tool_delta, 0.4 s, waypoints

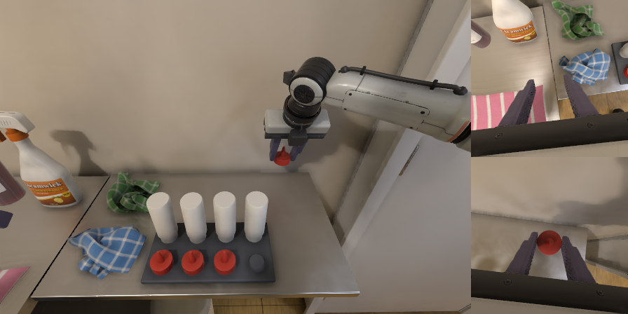R 128 354 474, 0 91 42, 100 0 0, 45. L -407 288 216, 0 91 42, 100 0 -1, 55. Base. Head 0 37. Camera 1378, 0 60 80, 100 0 0

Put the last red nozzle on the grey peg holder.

R513495432500500500496 L500500500 B500500500
